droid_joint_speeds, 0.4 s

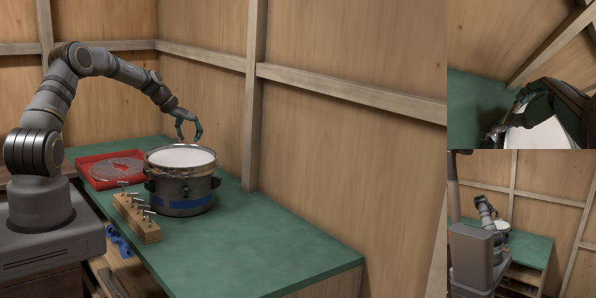R joints -54 44 -28 74 -23 50 87, 568 249 181, 10 4 -99, 80 -59 5, 31, tips 15 17 104, 20 60 106, 6 61 105. Torso joints 568. Base. Camera -92 -998 618, 51 80 -32, 85 -53 2

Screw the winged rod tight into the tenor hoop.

[-0.13, 0.04, 0.01, -0.07, 0.00, 0.12, 0.11, 0.64, -0.002, 0.003, 0.000, 0.000, 0.000, 0.000, 0.000, 0.000, 0.000, 0.000, 0.000, 0.000, 0.000]
